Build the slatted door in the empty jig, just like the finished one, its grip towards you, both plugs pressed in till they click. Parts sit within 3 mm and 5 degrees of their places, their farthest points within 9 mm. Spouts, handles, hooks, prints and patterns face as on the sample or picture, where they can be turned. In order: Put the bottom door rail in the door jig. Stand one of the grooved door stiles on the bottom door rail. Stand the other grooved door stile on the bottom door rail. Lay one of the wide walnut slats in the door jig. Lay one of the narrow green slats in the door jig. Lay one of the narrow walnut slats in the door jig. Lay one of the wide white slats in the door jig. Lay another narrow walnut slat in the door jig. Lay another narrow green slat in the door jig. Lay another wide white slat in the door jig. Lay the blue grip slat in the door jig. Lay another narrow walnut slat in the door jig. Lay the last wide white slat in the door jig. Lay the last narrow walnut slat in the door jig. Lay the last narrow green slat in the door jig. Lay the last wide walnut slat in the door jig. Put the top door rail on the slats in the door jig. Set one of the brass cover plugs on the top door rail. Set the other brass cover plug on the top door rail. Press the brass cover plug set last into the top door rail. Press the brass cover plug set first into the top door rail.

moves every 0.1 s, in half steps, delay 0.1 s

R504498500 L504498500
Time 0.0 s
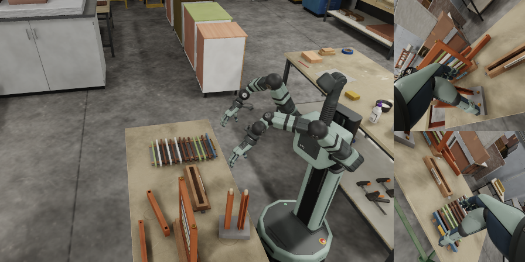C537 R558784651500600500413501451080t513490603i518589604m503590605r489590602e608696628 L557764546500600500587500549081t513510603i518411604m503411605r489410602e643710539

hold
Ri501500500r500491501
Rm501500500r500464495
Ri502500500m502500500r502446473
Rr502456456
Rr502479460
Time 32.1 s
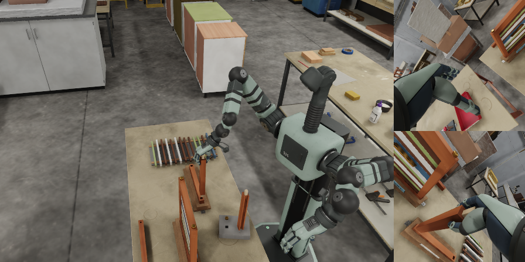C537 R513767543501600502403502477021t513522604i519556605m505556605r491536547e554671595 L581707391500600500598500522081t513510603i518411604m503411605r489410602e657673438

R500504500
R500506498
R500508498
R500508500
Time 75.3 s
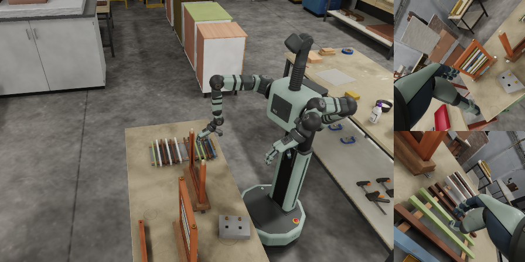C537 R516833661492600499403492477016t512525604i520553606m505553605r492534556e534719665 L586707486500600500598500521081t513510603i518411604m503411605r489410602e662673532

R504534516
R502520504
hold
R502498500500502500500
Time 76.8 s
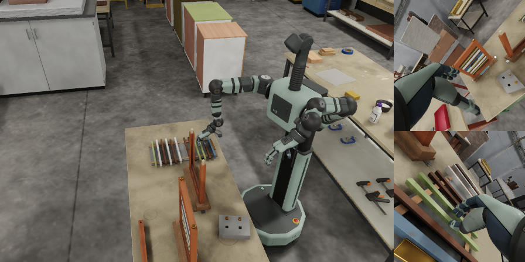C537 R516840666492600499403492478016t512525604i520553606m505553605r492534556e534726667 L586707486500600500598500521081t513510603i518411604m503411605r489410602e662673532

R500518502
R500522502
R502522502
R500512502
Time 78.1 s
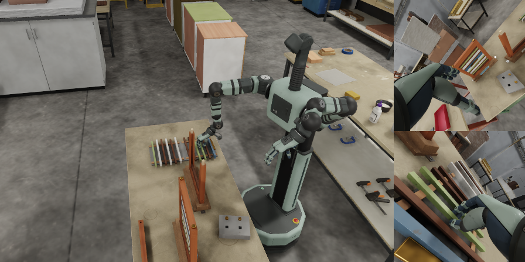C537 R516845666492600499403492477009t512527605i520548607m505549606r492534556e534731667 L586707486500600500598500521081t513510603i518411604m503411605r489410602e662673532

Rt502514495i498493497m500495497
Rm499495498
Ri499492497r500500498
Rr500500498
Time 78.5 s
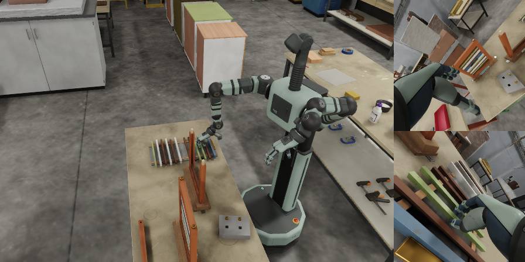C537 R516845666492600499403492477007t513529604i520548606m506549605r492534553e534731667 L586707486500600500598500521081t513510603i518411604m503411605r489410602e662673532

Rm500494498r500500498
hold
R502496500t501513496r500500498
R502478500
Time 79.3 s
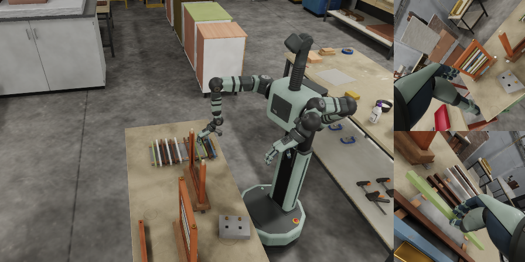C537 R516837665493600499403493478007t512528604i520548605m506549605r492534549e534723667 L586707486500600500598500521081t513510603i518411604m503411605r489410602e662673532

R510476454503516477500
R512472436505518475500r500501499
R512458422505518477500
R510442418504516485500
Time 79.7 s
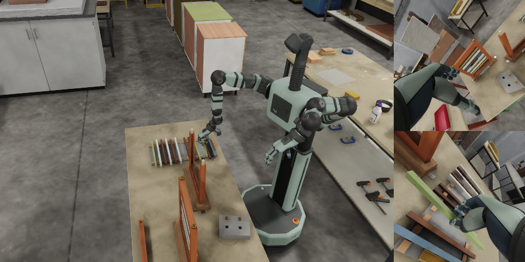C537 R519829656508600501401508488007t512528604i520548605m506549605r492535547e536709663 L586707487500600500598500521081t513510603i518411604m503411605r489410602e662673532

R508430418501512494500
R506428421500508498500
R506428421500506500500
R502426421500504500500
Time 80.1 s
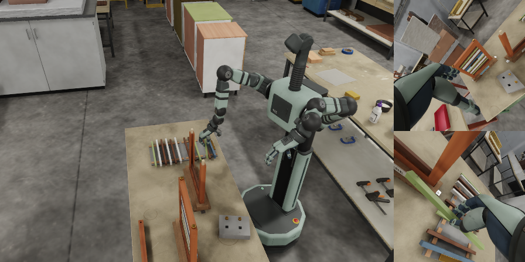C537 R521813635515599502401515498007t512528604i520548605m506549605r492536547e543696652 L586707486500600500598500521081t513510603i518411604m503411605r489410602e662673532

R498426422500504500500
R496426422
R495424424
R491424427500496500500
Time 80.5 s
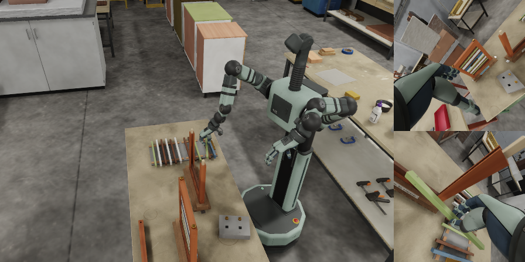C537 R521797618514599503401514501007t512528604i520548605m506549605r492536547e553685644 L586707486500600500598500521081t513510603i518411604m503411605r489410602e662673532

R487422427498492500500
R481422432498490498500
R477422432500490498500
R475422433500488500500
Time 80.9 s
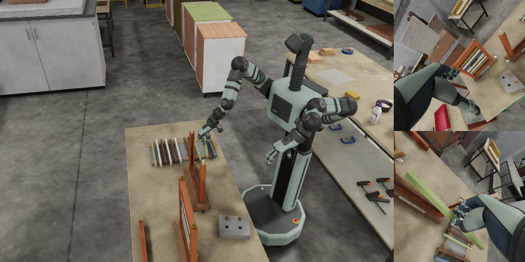C537 R518783603515599503401515496007t512528604i520548605m506549605r492536547e561678642 L586707486500600500598500521081t513510603i518411604m503411605r489410602e662673532

R474420433498486500500t503514496
R474420433498484500500
R474424437500484500500
R475428443500486500500
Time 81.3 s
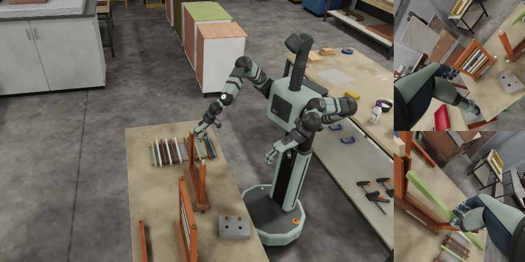C537 R512764585515599504402515485007t513528605i520548605m506549605r492536547e566676638 L586707486500600500598500521081t513510603i518411604m503411605r489410602e662673532

R478442450498488500500
R486484469498492502500
R492520487
R496534499
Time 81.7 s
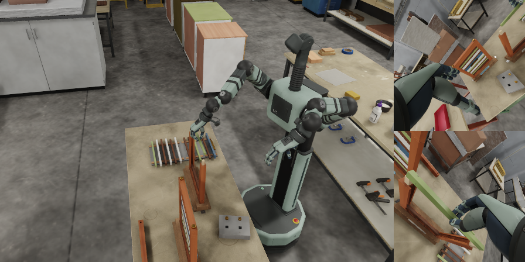C537 R508756575514599505404515477007t513529605i520548605m506549605r492536547e568679633 L586707486500600500598500521081t513510603i518411604m503411605r489410602e662673532

R500536504500500500500
R500534504
R502528504
R502516504
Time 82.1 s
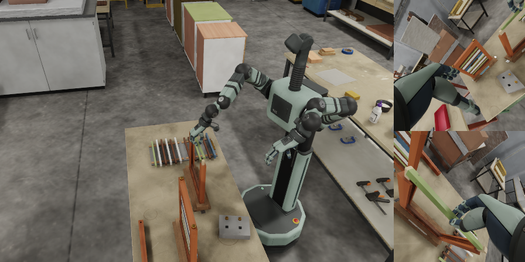C537 R507763574514599506404515477007t513529605i520548605m506549605r492536547e566683631 L586707486500600500598500521081t513510603i518411604m503411605r489410602e662673532

hold
hold
hold
hold
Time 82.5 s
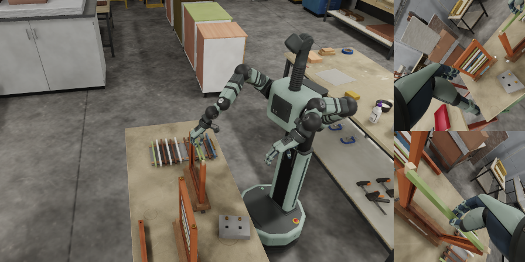C537 R507765574514599505404515477007t513529605i520548605m506549605r492536547e565683630 L586707486500600500598500521081t513510603i518411604m503411605r489410602e662673532

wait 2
R500498504
hold
R501498506
R501498506
hold
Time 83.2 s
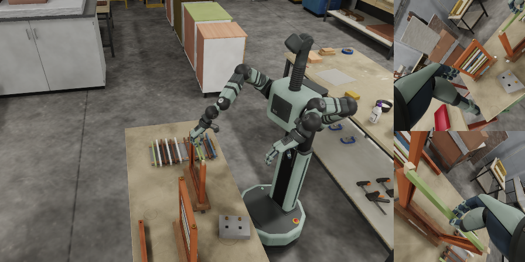C537 R507765575514599505404515477007t513529605i520548605m506549605r492536547e565683631 L586707486500600500598500521081t513510603i518411604m503411605r489410602e662673532

R500498504
hold
R500500504
R500504504502502502500
R498510502506504503500
R498510500
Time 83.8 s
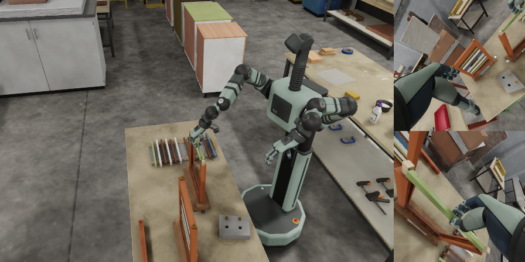C537 R507766575513599506404514478007t513529605i520548605m506549605r492536547e565684630 L586707486500600500598500521081t513510603i518411604m503411605r489410602e662673532

R498508502
R495506505
R493504505499500504500
R500504504498500512500
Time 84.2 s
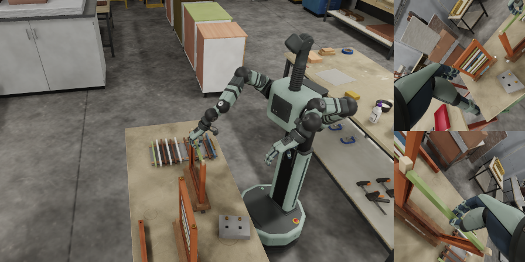C537 R506768575512599508403514479007t513529605i520548605m506549605r492536547e565686628 L586707486500600500598500521081t513510603i518411604m503411605r489410602e662673532

R508504503497500521500
R508502503496500515500
Rt502514495i498493498
hold
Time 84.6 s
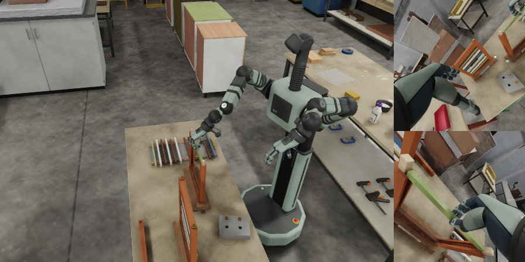C537 R506769575502600505402503479007t513528605i520548605m506549605r492536547e567684628 L586707486500600500598500521081t513510603i518411604m503411605r489410602e662673532

R500500504500500500500
hold
hold
hold
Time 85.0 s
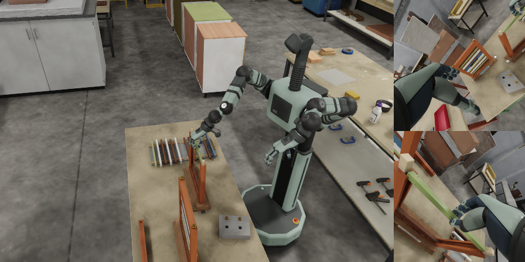C537 R506769575502600506402503479007t513529604i520548606m506549605r492536547e567684628 L586707486500600500598500521081t513510603i518411604m503411605r489410602e662673532

hold
R502522504499500504500
R502546504497500508500
R503568506495500511500
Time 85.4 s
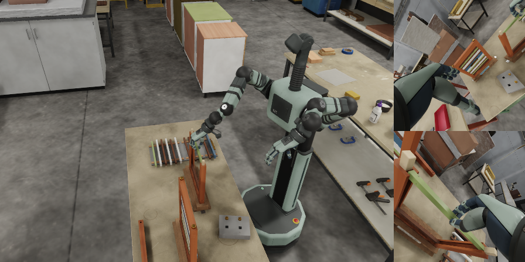C537 R506772575500600505402501479007t513529604i520548606m506549605r492536547e567685627 L586707486500600500598500521081t513510603i518411604m503411605r489410602e662673532

R503582506495500511500
R503588506497500506500
R502584504e468564488
R500584504498500502500e459572497
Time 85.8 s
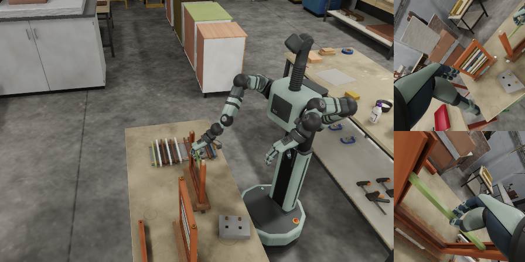C537 R507790575494600502403494478007t513529604i520549606m506549605r492536547e564694623 L586707486500600500598500521081t513510603i518411604m503411605r489410602e662673532

R499586506e465578496
R501586506e479578491
R500584504
R502582502
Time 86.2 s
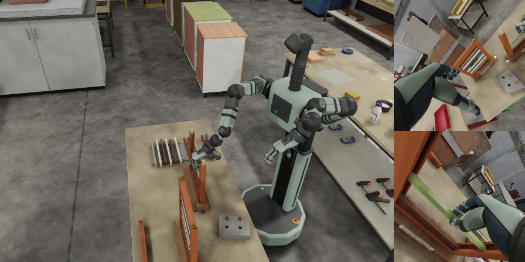C537 R507807575493600501403494478007t513529604i520549606m506549605r492536547e557709622 L586707486500600500598500521081t513510603i518411604m503411605r489410602e662673532

R502574502
R500560504500502500500
R500540504
R500520504
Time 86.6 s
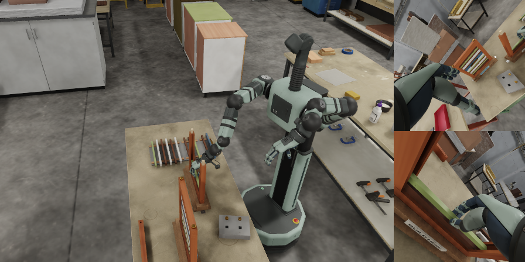C537 R507823575494600501403494479007t513529604i520549606m506549605r492536547e557724620 L586707486500600500598500521081t513510603i518411604m503411605r489410602e662673532

R500504504
hold
hold
hold
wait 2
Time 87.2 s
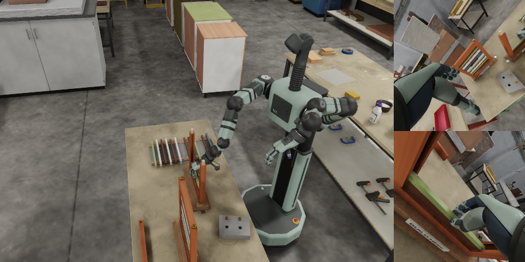C537 R507826575494600501402494479007t513529604i520548606m506549605r492536547e557727620 L586707486500600500598500521081t513510603i518411604m503411605r489410602e662673532

Rt500507498i500496499m500497499
R502496504t499500500i500499500m500499500
R502494504t500499500i500501500m500501500
R500490502
R502476504t500500499i499501500m500501500
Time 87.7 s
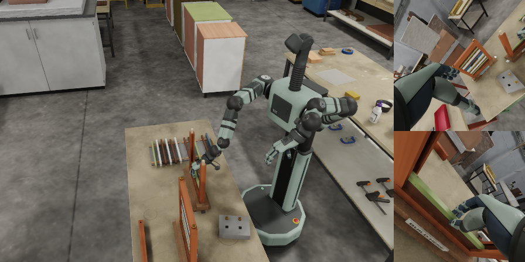C537 R507826575493600501402494479010t512527605i520550606m506550606r492536547e557726620 L586707486500600500598500521081t513510603i518411604m503411605r489410602e662673532

R505464511t500499500i500502500m500501500e489470511
R510470533t500496500i500504500m500504500e484460520
R517486556498498498500t500497500i500505499r500499502
R524500576498498496500t500499500i500503499m500502499r500499504
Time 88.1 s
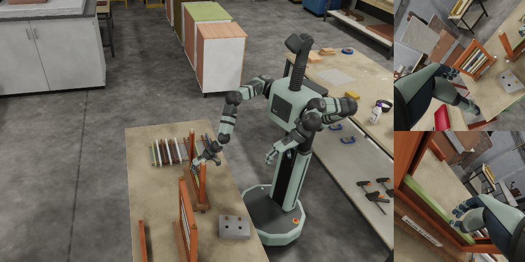C537 R508820580493600501402494479015t512525605i520552606m506553606r492536547e555719622 L586707486500600500598500521081t513510603i518411604m503411605r489410602e662673532

R529506591500500496500r500499504
R530508599500500496500r500499505
R528510599500498496500i500499500r500499505
R521512600
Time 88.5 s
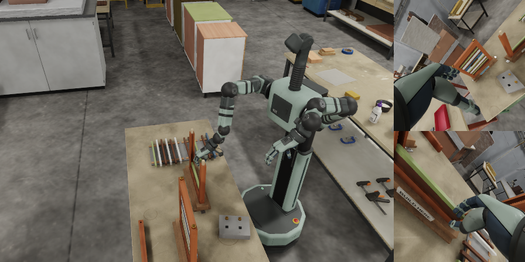C537 R514821600496600500403496478016t512525604i520554605m506554605r492534552e549711631 L586707486500600500598500521081t513510603i518411604m503411605r489410602e662673532

R507514602500500498500
R490518602r500500501
R474518598
R461520595502502498500
